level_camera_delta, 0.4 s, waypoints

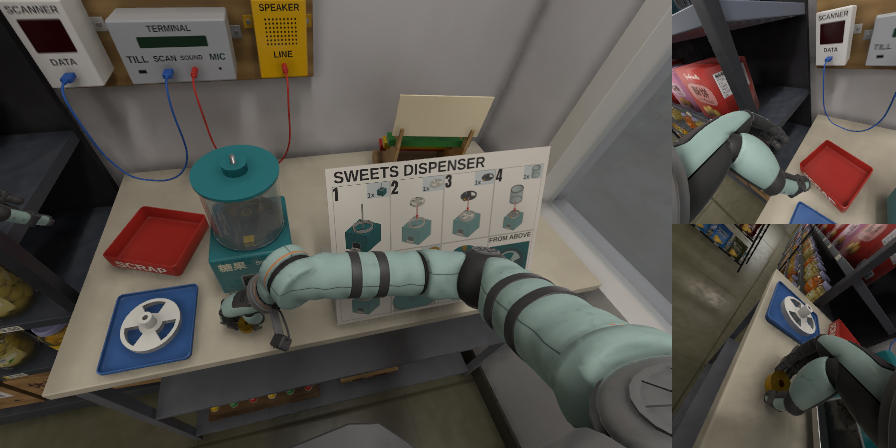R -145 552 228, 0 100 0, -99 0 14, 23, tips 12 21 104, 17 56 105, 3 58 105. L -370 282 255, 25 82 51, 90 0 -44, 46, tips 13 -10 105, 18 -68 105, 3 -69 105. Base. Head -19 42. Camera 568, 3 75 66, 100 -4 0

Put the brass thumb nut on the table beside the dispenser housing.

R499501501500500500485t501507499i500495499m500497499 L500500500500500500500t500499499i500499500m500500500 B500500500 E501500
